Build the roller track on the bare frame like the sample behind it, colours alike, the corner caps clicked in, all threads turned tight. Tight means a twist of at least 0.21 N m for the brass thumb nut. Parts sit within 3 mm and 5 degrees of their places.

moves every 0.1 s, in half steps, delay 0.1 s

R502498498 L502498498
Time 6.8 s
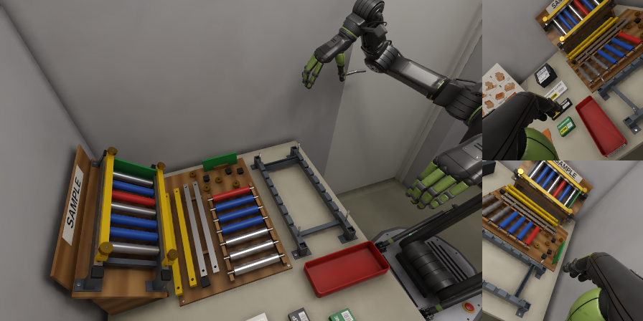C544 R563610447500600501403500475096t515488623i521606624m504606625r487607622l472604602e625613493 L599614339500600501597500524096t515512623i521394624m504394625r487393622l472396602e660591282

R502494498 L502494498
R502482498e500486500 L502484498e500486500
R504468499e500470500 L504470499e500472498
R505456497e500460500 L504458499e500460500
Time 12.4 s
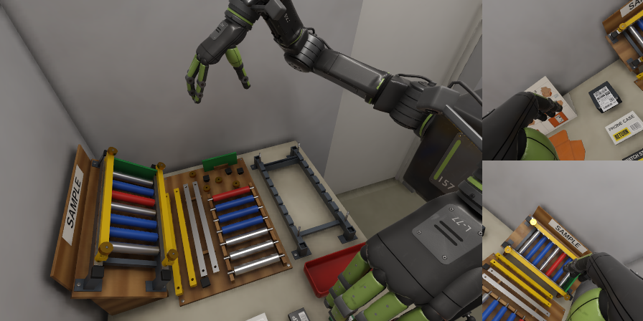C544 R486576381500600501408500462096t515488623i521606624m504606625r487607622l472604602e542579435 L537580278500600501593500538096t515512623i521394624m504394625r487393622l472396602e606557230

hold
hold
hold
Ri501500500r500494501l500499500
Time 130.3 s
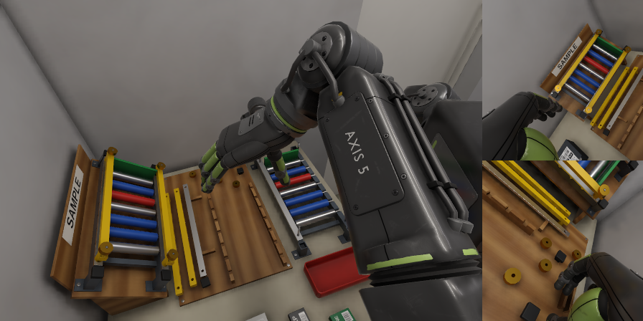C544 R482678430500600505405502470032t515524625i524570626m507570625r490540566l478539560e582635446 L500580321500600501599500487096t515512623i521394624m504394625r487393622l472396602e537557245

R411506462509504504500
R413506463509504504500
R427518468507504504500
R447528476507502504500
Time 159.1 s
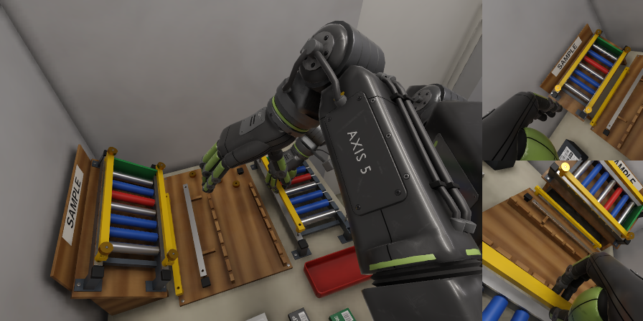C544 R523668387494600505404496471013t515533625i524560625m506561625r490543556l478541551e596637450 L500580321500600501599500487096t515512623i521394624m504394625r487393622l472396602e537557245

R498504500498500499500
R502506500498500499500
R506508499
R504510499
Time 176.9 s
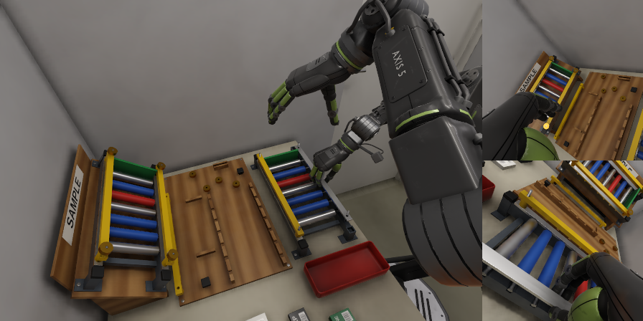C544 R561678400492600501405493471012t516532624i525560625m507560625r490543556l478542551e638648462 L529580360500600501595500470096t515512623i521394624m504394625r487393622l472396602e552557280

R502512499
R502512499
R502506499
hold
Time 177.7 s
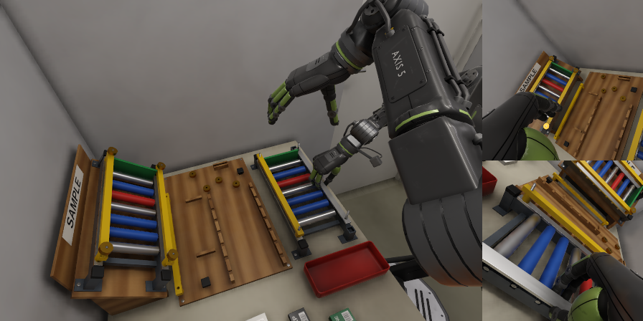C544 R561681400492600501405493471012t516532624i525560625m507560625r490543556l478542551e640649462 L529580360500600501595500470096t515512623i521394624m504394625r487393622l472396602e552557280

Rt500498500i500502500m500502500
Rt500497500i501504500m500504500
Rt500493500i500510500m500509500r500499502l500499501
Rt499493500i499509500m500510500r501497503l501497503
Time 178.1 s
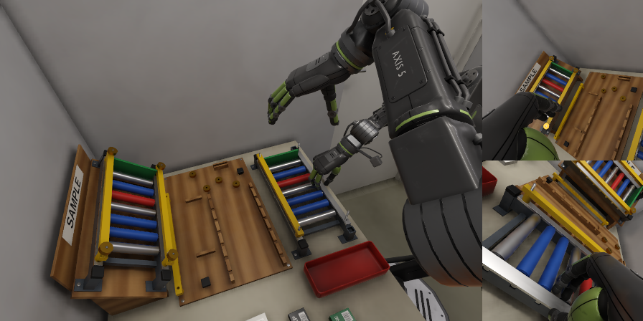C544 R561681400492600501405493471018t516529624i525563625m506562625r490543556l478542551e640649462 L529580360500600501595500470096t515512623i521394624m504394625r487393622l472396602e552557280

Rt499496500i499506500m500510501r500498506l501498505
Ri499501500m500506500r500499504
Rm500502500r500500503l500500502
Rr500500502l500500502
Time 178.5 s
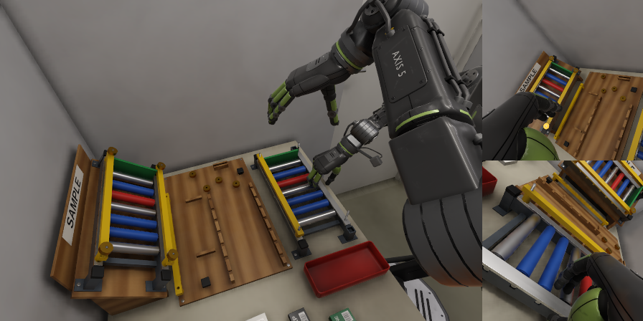C544 R561681400492600501405493471033t515524624i524570625m507573625r490540561l479539556e639649462 L529580360500600501595500470096t515512623i521394624m504394625r487393622l472396602e552557280

R499484498m500498501r500500502
R497454499r500500502
R481436506502500499500m500497500r500500502l501500502
R453438518r500500502
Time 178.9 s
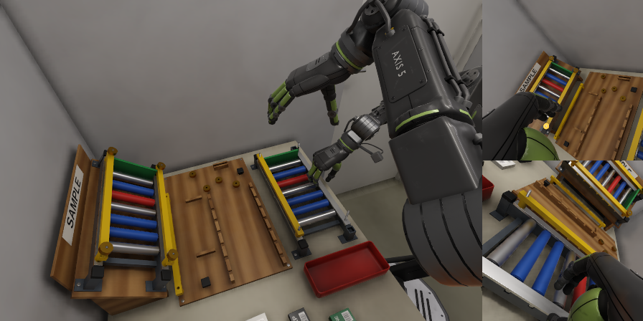C544 R560675400492600501405493471032t515524624i524570626m507571626r490540564l478539557e637648462 L529580360500600501595500470096t515512623i521394624m504394625r487393622l472396602e552557280

R430454529504502498500r500500502
R415478535504502500500l500500501
R409494535504500500500
R409502537504500498500
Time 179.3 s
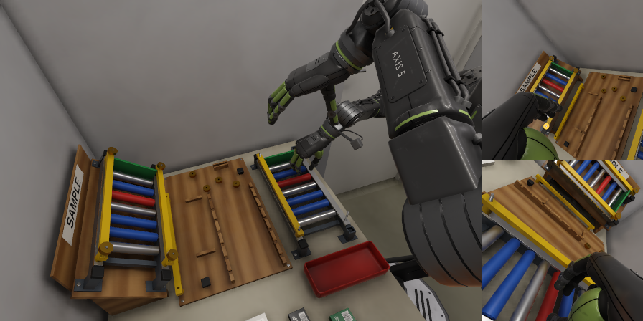C544 R544668407493600504404495472031t515524624i524570626m507570625r490540566l479539559e626644461 L529580360500600501595500470096t515512623i521394624m504394625r487393622l472396602e552557280

R409502537504502500500
R409504537504502500500
R409504535504500500500
R407504536504500500500
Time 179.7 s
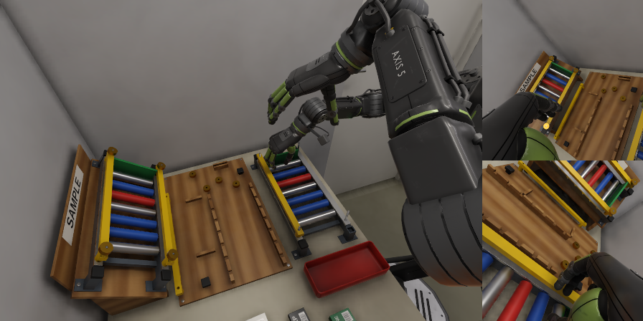C544 R523669415495600507404497472031t515524624i524570626m507570625r490540566l479539560e614641457 L529580360500600501595500470096t515512623i521394624m504394625r487393622l472396602e552557280

R409504537504502500500
R409504537507502501500
R411512537
R415528535504502500500
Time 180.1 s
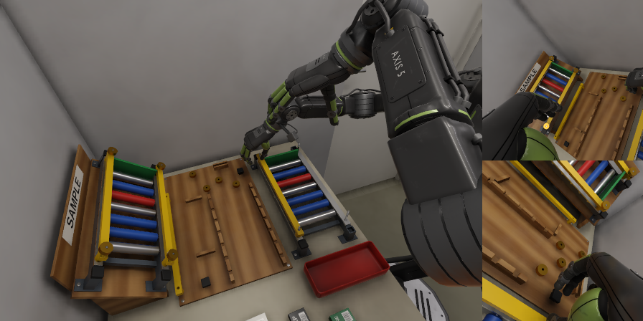C544 R502670424496599511404499472031t515524624i524570626m507570625r490540566l479539560e600636450 L529580360500600501595500470096t515512623i521394624m504394625r487393622l472396602e552557280

R433546527504502500500
R461562515504500500500
R484556509505500502500
R497530503
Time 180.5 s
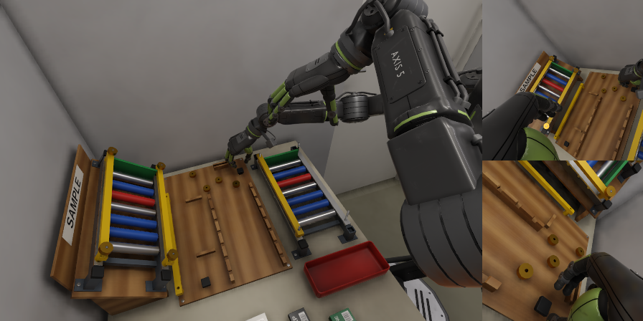C544 R489681429497599513404501473031t515524624i524570626m507570625r490540566l479539560e589631439 L529580360500600501595500470096t515512623i521394624m504394625r487393622l472396602e552557280

hold
hold
hold
R504512500 L502498499
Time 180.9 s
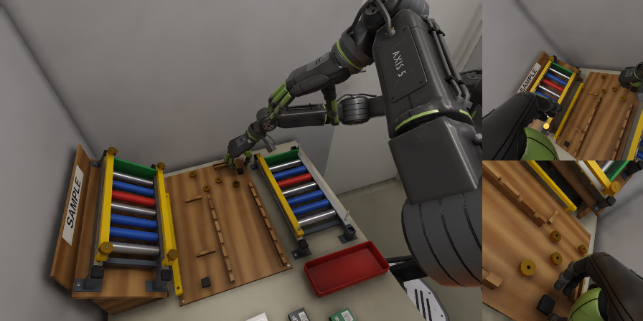C544 R489683429496599514404500473031t515524624i524570626m507570625r490540566l479539560e589632437 L529580360500600501595500470096t515512623i521394624m504394625r487393622l472396602e552557280

R504526500
R504530498
R504522498
R504512500
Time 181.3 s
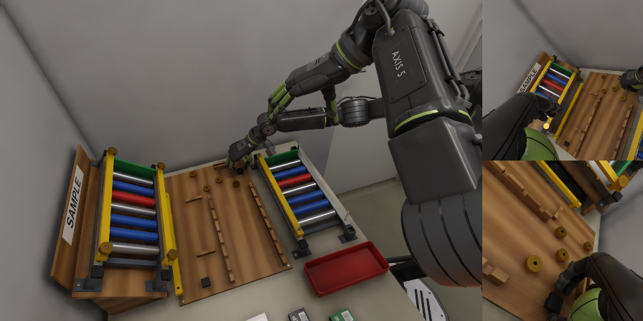C544 R489689429496599514404500473031t515524624i524570626m507570625r490540566l479539560e589633436 L529580360500600501595500470096t515512623i521394624m504394625r487393622l472396602e552557280

hold
hold
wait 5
Rt500505500i500495500m500495500
hold
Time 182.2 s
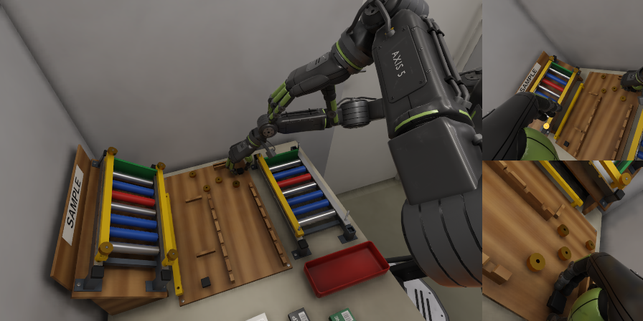C544 R489690429496599514404500473031t515524624i524569626m507570625r490540566l479539560e589634435 L529580360500600501595500470096t515512623i521394624m504394625r487393622l472396602e552557280

R504496498i500494500m500495500
Rt500504500i500494500m500495500
Rt500499500i500496500m500495500
Rt500504499i499497499m500499499
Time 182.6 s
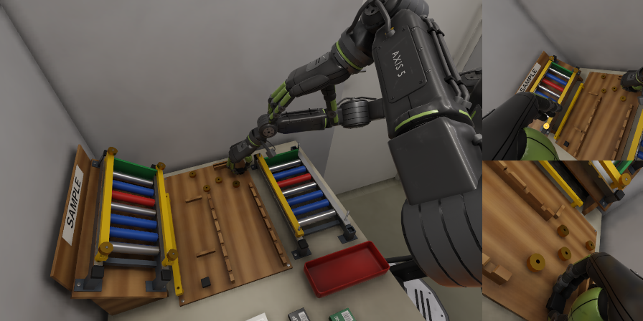C544 R489690429496599514404500473022t515527625i524564626m507564625r490540566l479539560e589634435 L529580360500600501595500470096t515512623i521394624m504394625r487393622l472396602e552557280

Rt501514496i499495498m499496498r500500498l500500498
Rt502523493i498492497m499493497r500500497l501500497
R503478501t503524492i498490496m499491496
R504446498i498488496m500489496r500500497l501501497
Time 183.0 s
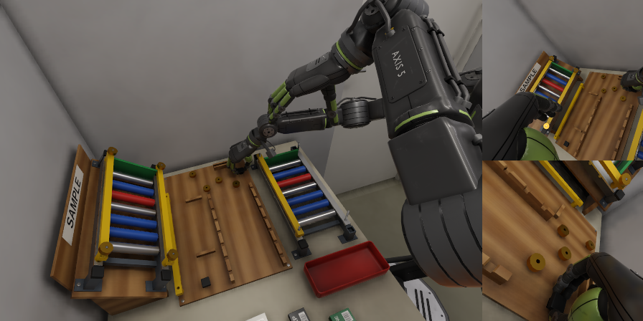C544 R490690429496599514404500473019t515529624i523563626m506564625r490540564l479539557e589634435 L529580360500600501595500470096t515512623i521394624m504394625r487393622l472396602e552557280

R513420490i499487496m500489495r500500497e505478531
R529408476l500500498
R549416461t502522493r500500497l500500498
R567438444
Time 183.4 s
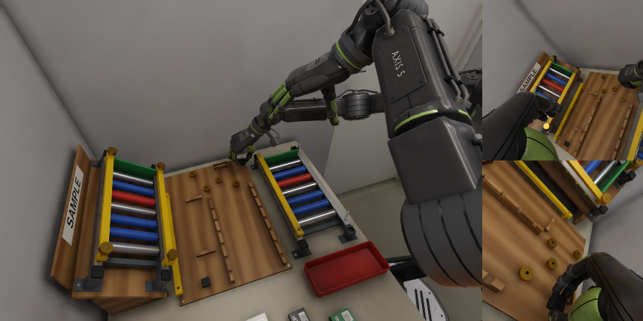C544 R493673426496599514404500473018t515529624i524563625m507563625r490540561l479540555e592631442 L529580360500600501595500470096t515512623i521394624m504394625r487393622l472396602e552557280

R580460433r500501497l500501498
R583476429499498498500
R584486428
R586490428i498489496m499490496r500501499l500501499
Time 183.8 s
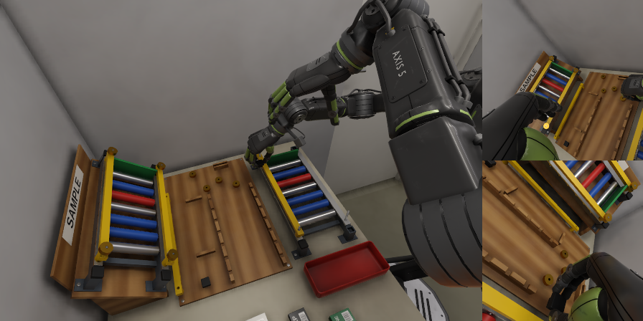C544 R510665412495599514404499472018t515529624i524562625m507563625r490541558l479540552e599635448 L529579360500600501595500470096t515512623i521394624m504394625r487393622l472396602e552557280

R585492426
R585492426
R585490426499498498500t503523492r499501499l500501499
R585490426e501516487
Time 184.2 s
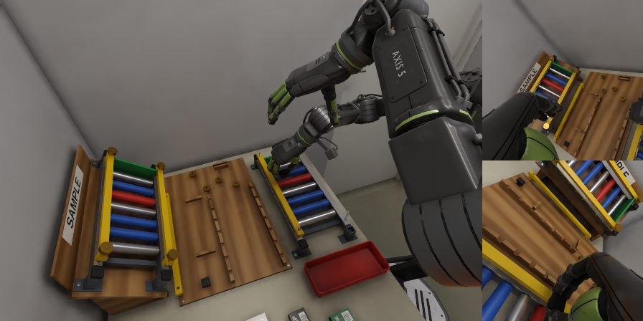C544 R529663396495599514404499472018t515529624i524562625m506563625r490541557l478541552e603640449 L529580360500600501595500470096t515512623i521394624m504394625r487393622l472396602e552557280

R585490426
R585492426
R585490426499498498500
R584490428
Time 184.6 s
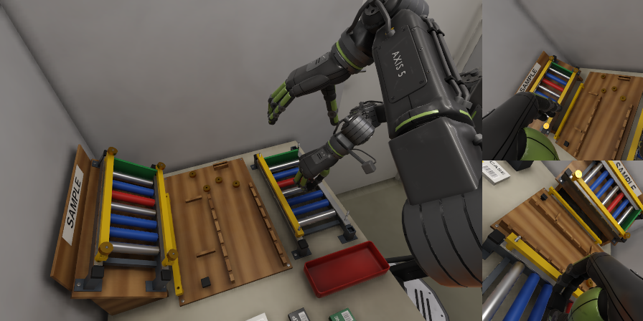C544 R547661380495599513404499472018t515529624i524562625m506563625r490542556l478542551e603645444 L529580360500600501595500470096t515512623i521394624m504394625r487393622l472396602e552557280

R584494428
R584500428e476508449
R580518433500498500500e470490467
R570544441e481494476
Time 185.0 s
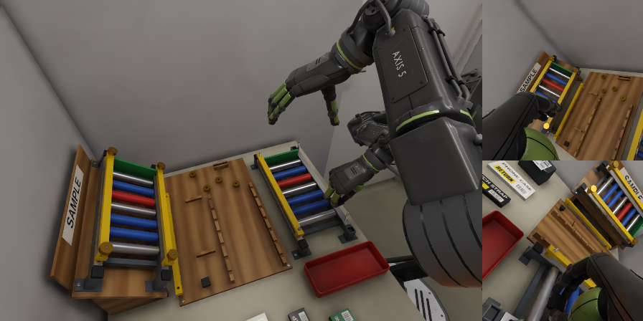C544 R565660364495599513404499471018t515529624i524562625m506563625r490542556l478542551e599648434 L529579360500600501595500470096t515512623i521394624m504394625r487393622l472396602e552557280

R553566457e505516482
R529580476e528528499
R514566492
R506530499
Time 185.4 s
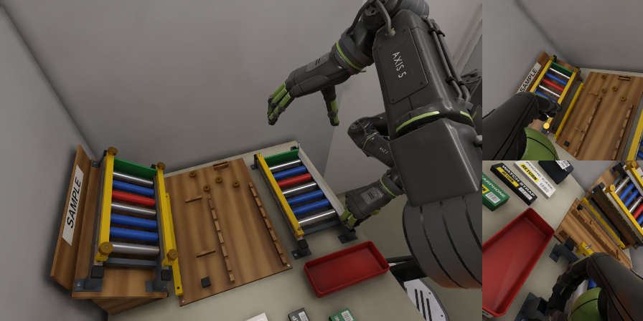C544 R575675356495599513404500471018t515529624i524563625m506563625r490542556l478542551e600651430 L529580360500600501595500470096t515512623i521394624m504394625r487393622l472396602e552557280

hold
hold
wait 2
R501502502
R499504503
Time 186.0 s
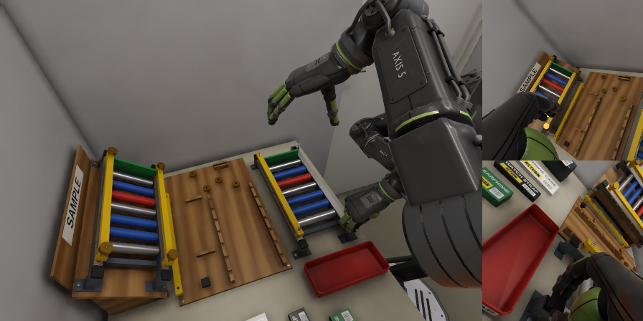C544 R575677356495599513404499470018t515529624i524563625m506563625r490542556l478542551e602652431 L529580360500600501595500470096t515512623i521394624m504394625r487393622l472396602e552557280

R499506503
R501506502
R502506499
R502508499
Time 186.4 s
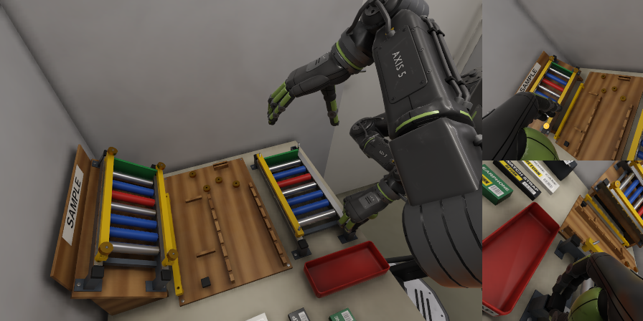C544 R574679357496599513404500470018t515529624i524563625m506563625r490542556l478542551e602652432 L529580360500600501595500470096t515512623i521394624m504394625r487393622l472396602e552557280

hold
hold
hold
R503500501t505532487i497483494m499485493r500501500
R503504501t506537483i497481492m499482491
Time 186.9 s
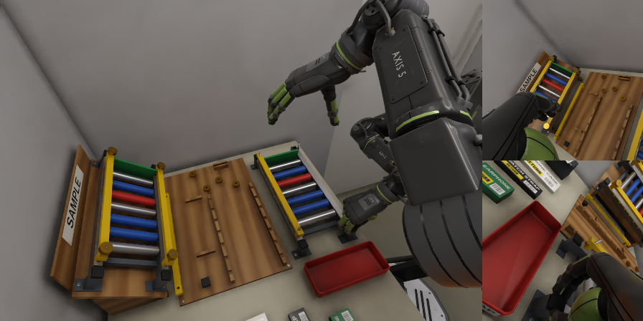C544 R574680356496599513404500470018t515529624i524563625m506563625r490542556l478542551e603653432 L529580360500600501595500470096t515512623i521394624m504394625r487393622l472396602e552557280

R503512501t506538482i497480492
R501518502
R502524504
R502530504
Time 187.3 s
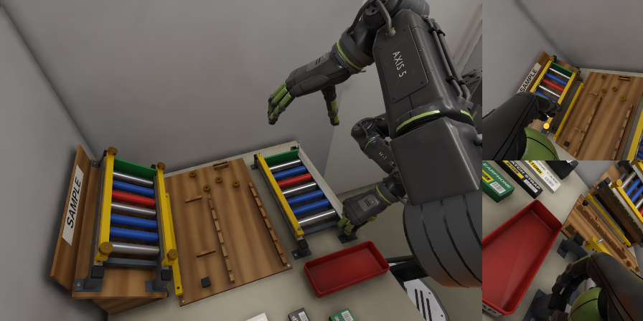C544 R574681356495599513404499470017t515530624i525562625m507562624r490543556l478542551e604653432 L530579360500600501595500470096t515512623i521394624m504394625r487393622l472396602e552557280

R502530504501502497500
hold
R503526503
hold
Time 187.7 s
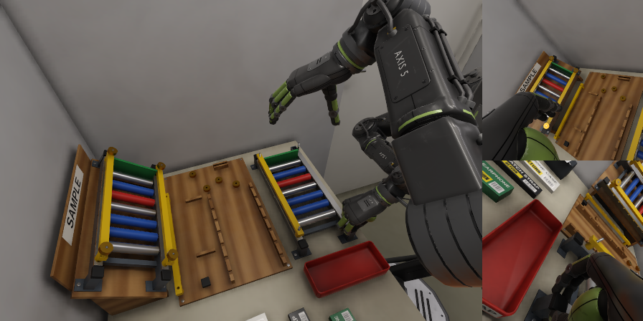C544 R574682356494599512404498471017t515529624i525561624m507561623r490543556l478542551e604654433 L530579360500600501595500470096t515512623i521394624m504394625r487393622l472396602e552557280

R503522503t505537484i496484494m499485494r500500499
R503506501502500499500t504534486i496485495m499487495
R503490501500500500500t504531488i497487496m499488496
R502490499t504529490m499488496
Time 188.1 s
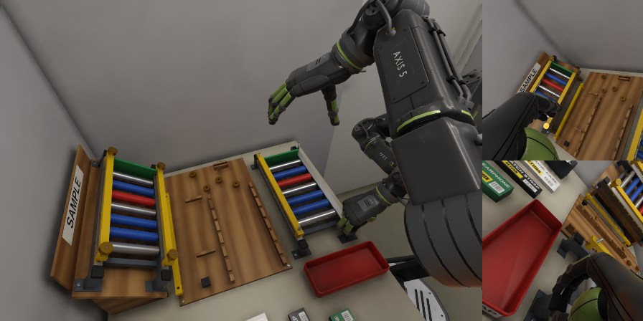C544 R574682356495599512404498471018t514529624i524561625m507562624r490543556l478542551e604654432 L529580360500600501595500470096t515512623i521394624m504394625r487393622l472396602e552557280

R500492500t503527490i498487495
Rt503527491i498488496m499489496
Rt503527491m499490496
R502492499t502520494i498492497m499492497
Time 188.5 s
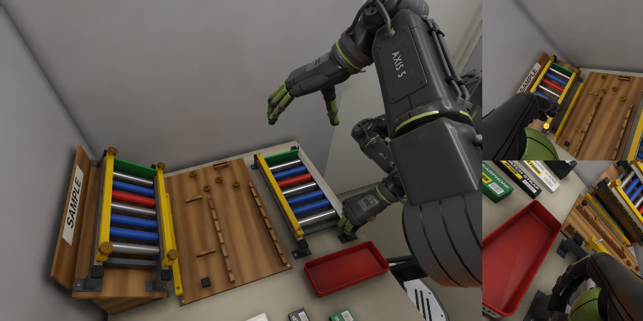C544 R574681356495599512404498471018t514528625i524561625m506562625r490543556l478542551e604654432 L529580360500600501595500470096t515512623i521394624m504394625r487393622l472396602e552557280

Rt501507498i499497499m500497499
Rt500499500i500501500m500501500
Rt500497500i500503500m501503500
Rt500496500i500505500m500505500
Rt500496499i500507500m500507500r500499504l500498503
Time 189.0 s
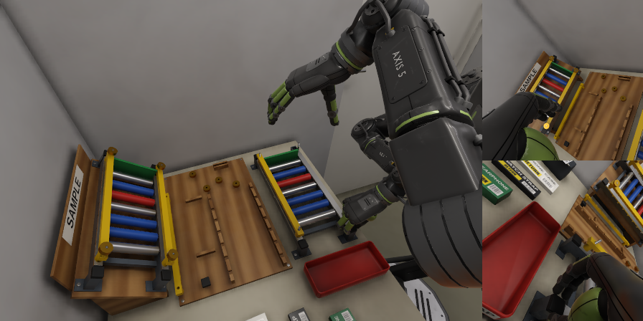C544 R574681356494599512404498471024t514524625i524563625m507564625r490543556l478542551e604654432 L529579360500600501595500470096t515512623i521394624m504394625r487393622l472396602e552557280

Rt501498499m500505500r500499503l501497505
Rt501500500r500498507l500499503
Rt500502500r500499504l501499505
hold
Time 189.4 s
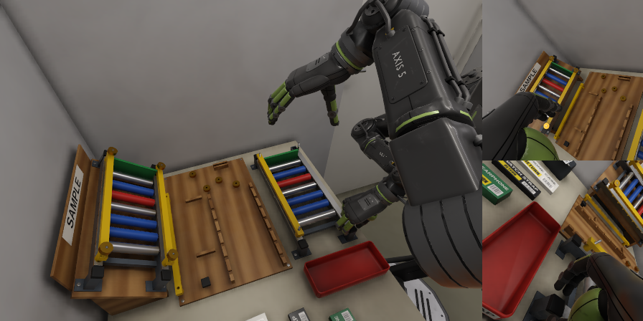C544 R574681356495599512404498471032t515522624i524569625m507570625r490541561l478540555e604653432 L529580360500600501595500470096t515512623i521394624m504394625r487393622l472396602e552557280

R503498501t500501500r500500502l501499504
Rr500500502
R503492501r500500502e493492503
R498470501r500500502
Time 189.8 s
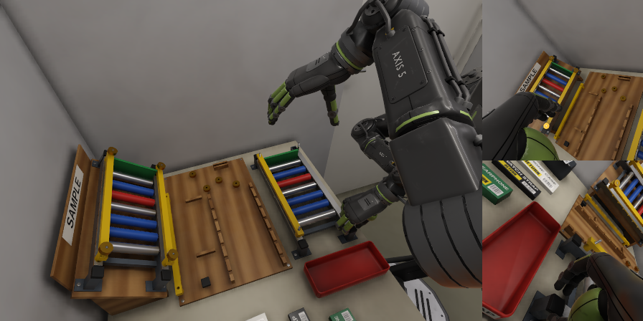C544 R574680356495599512404498471031t515524624i524569625m507570625r490541564l479539559e604653432 L529580360500600501595500470096t515512623i521394624m504394625r487393622l472396602e552557280

R489448500
R463444501497498499500
R434450503497496499500
R414466503495494498500
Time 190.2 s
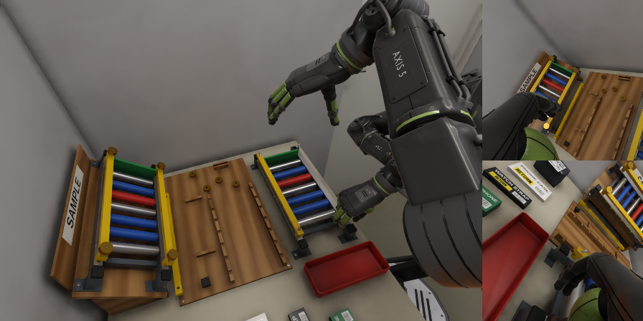C544 R570672356495599511404498471031t515524624i524569625m507570625r490540566l479539559e599650431 L529580360500600501595500470096t515512623i521394624m504394625r487393622l472396602e552557280

R407480501495494498500e475468509
R404486505496496500500e476468504
R403486503496496500500
R405486502496496500500
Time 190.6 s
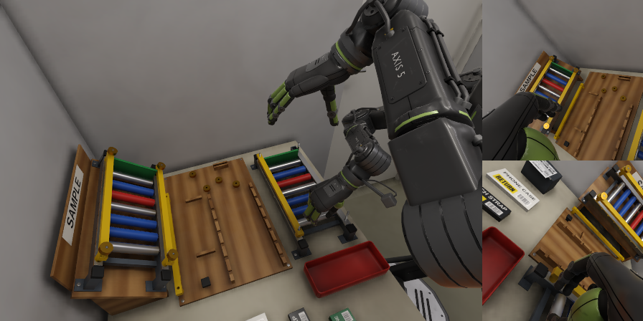C544 R547667357497600508406499467031t515524624i524569625m507570625r490540566l479539559e593643432 L529580360500600501595500470096t515512623i521394624m504394625r487393622l472396602e552557280

R405486502496496500500
R405488502496496500500
R408496503496496500500
R429520503496496500500
